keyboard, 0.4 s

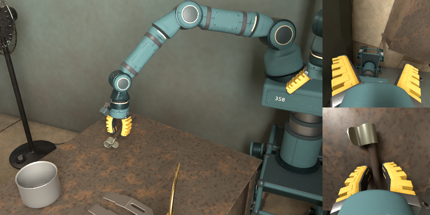R -173 735 1062, -8 98 -19, -92 0 39, 29. L 402 447 795, 0 100 0, -92 0 39, 87. Camera 750, -1 51 86, 100 2 0

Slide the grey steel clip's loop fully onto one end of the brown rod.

R> x21
